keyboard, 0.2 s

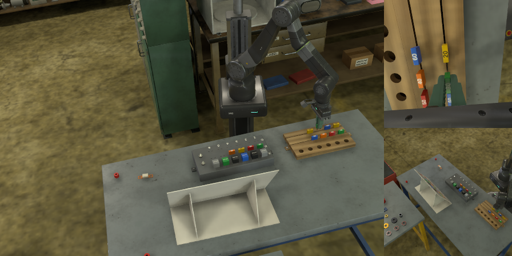R 487 1345 1558, 0 100 0, -22 0 98, 8. Base. Camera 1406, -6 64 76, 100 9 0

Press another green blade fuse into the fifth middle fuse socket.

> a11 r33 s4 x8
